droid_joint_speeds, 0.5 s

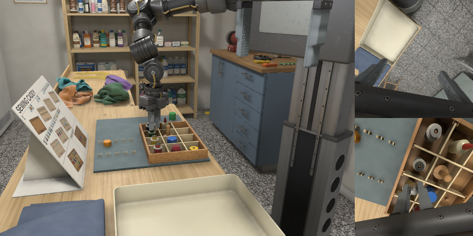R joints 74 59 -113 118 -61 -24 43, 354 -378 94, 0 -1 -100, -98 -21 0, 17. L joints 126 27 -119 98 -75 30 156, 538 245 446, 0 0 -100, 0 100 0, 110. Torso joints 878. Base. Camera 928 524 505, -57 -75 -34, -80 60 1

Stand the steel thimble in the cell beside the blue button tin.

[-0.28, -0.30, -0.12, 0.43, -0.12, -0.57, 0.53, 1.00, 0.00, 0.00, 0.00, 0.00, 0.00, 0.00, 0.00, 0.00, 0.000, 0.000, 0.000, 0.000]
